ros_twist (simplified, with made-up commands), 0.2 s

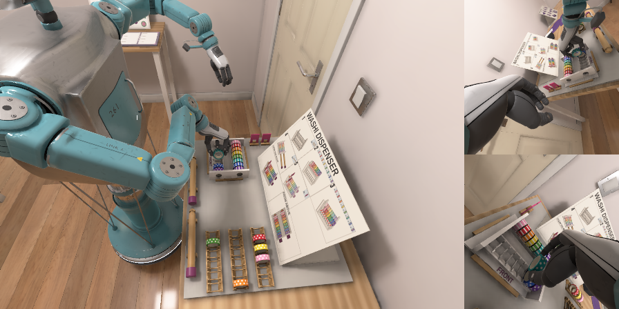R 427 5 92, 3 -26 -97, 99 11 0, 21, tips 16 22 124, 15 72 125, 6 45 63. L 430 294 215, 17 3 -99, -66 75 -9, 16, tips 16 -31 124, 24 -62 125, 6 -62 125. Base. Camera 470 -543 760, 1 63 -78, 100 2 4

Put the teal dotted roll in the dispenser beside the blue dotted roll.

right_twist: {linear: {x: -0.001, y: -0.023, z: -0.095}, angular: {x: 0.00, y: 0.00, z: 0.00}}
right_gripper: {position: 0.006}
right_thumb: {thumb_x: 0.000, thumb_y: 0.000, thumb_z: 0.000}
right_index: {index_x: 0.000, index_y: 0.000, index_z: 0.000}
right_middle: {middle_x: 0.000, middle_y: 0.000, middle_z: 0.000}
left_twist: {linear: {x: 0.000, y: 0.000, z: 0.000}, angular: {x: 0.00, y: 0.00, z: 0.00}}
left_gripper: {position: 0.016}
left_thumb: {thumb_x: 0.000, thumb_y: 0.000, thumb_z: 0.000}
left_index: {index_x: 0.000, index_y: 0.000, index_z: 0.000}
left_middle: {middle_x: 0.000, middle_y: 0.000, middle_z: 0.000}
cmd_vel: {linear: {x: 0.000, y: 0.000}, angular: {z: 0.00}}
